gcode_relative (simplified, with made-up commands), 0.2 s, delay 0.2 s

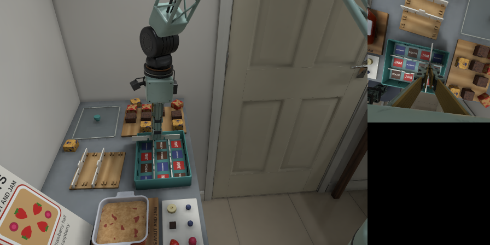R 565 -545 95, 8 0 -100, 9 -100 0, 3. Camera 534 184 677, -7 -80 -59, -100 9 0

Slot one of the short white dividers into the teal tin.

G91 G1 X-1.3 Y0.3 Z0.7 A0.3 B-0.3 C-0.6 S0.0
